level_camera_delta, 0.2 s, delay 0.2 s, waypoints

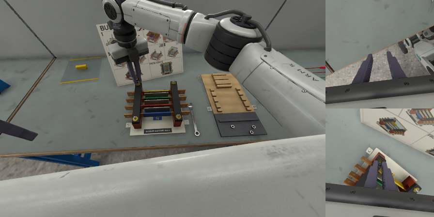R -118 370 388, 0 100 0, 84 0 54, 12. L -420 328 115, 0 100 0, 97 0 -26, 41. Base. Camera 469, 0 85 53, 100 0 0

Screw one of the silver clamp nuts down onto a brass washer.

R500509500500500500488 L501500501500500500500 B500500500
